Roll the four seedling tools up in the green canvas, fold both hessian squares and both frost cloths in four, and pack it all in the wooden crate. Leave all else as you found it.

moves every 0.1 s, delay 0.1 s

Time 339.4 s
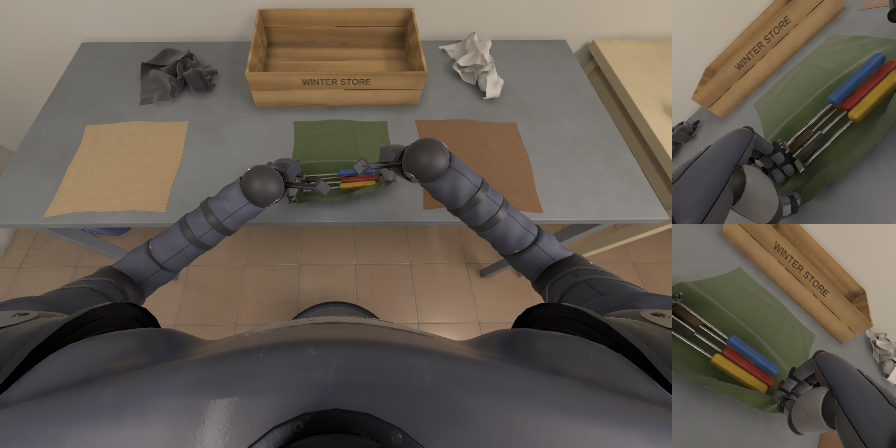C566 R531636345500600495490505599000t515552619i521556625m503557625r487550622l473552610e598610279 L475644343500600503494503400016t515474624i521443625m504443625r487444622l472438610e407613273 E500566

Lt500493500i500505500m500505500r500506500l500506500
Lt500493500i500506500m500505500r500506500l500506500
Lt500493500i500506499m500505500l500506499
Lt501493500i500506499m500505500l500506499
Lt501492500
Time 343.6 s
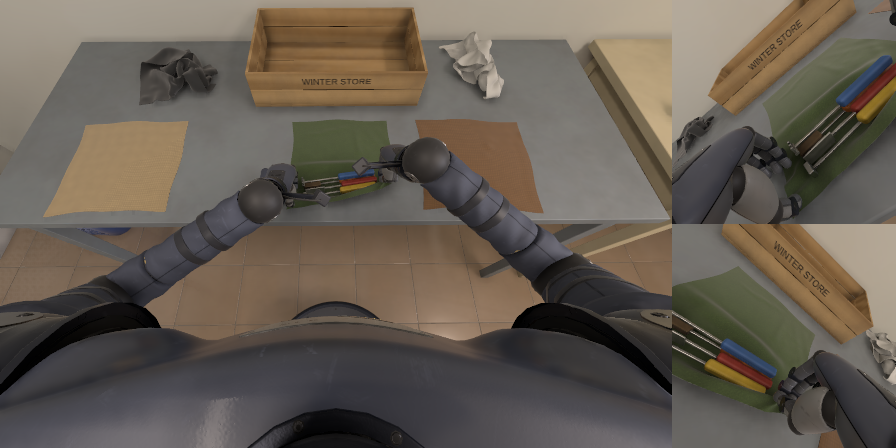C566 R531636345500600495490505599000t515552619i521556625m503557625r487550622l473552610e598610279 L473643339500600510500510400033t515477625i521429626m504429626r487429622l472427610e405614269 E500566

L500505500
hold
hold
Lt501500500
hold
Lt501496500i500505500m500505500r500505500l501504500
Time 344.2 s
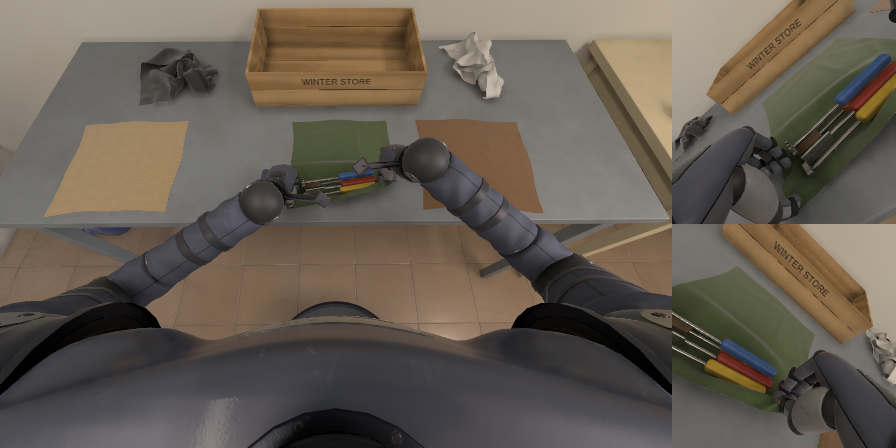C566 R531636345500600495490505599000t515552619i521556625m503557625r487550622l473552610e598610279 L474644339500600510500510400033t514477624i521429626m504429626r487429622l472427610e405614269 E500566

Li500506500m500506500l501505500
Lt501495500i500506500m500506500r500506500l500505500
Lt501495500i500506500m500506500r500506500l500505500
Lt501495500i500506500m500506500r500506500l500505500
Lt500495500i500507500m500506500r500506500l500506500
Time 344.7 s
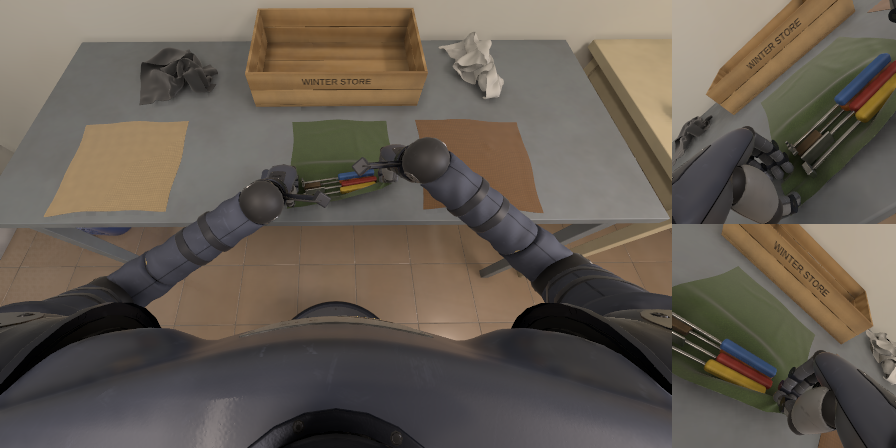C566 R531636345500600495490505599000t515552619i521556625m503557625r487550622l473552610e598610279 L474644339500600510500510400021t515474625i521438626m504438626r487437622l472434610e405614269 E500566

Lt500494500i500507500m500506500r500506500l500506500
Lt500494500i500507500m500506500r500506500l500506500
Lt500494499i500507499m500506499r500506500l500506500
Lt501493499i500507498m500506499r500506500l500506500
Li500506499m500506500r501506500l500506500
